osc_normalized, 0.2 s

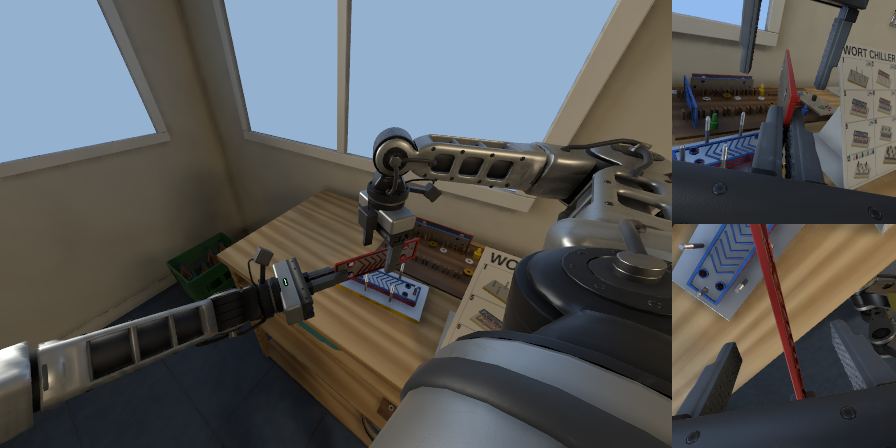R 301 -350 1009, 0 0 -100, -95 31 0, 76. L 325 -266 989, -32 -95 0, -95 32 0, 5. Base. Camera 105 -58 1330, 60 -54 -59, -67 -75 0

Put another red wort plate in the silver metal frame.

[0.002, 0.000, -0.005, 0.000, 0.000, 0.000, -0.39, -0.001, -0.001, -0.003, 0.072, 0.218, -0.001, 1.00, 0.000, 0.000, 0.000]
